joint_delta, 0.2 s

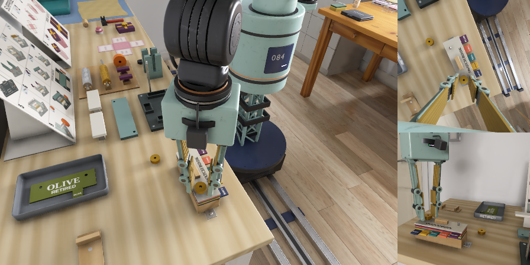R joints 44 49 99 0 32 168, 617 -559 84, 0 0 -100, 53 85 0, 33. Torso joints 157. Camera 933 -697 552, -68 28 -68, 38 93 1

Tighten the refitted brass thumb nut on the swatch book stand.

R500499500500501479500
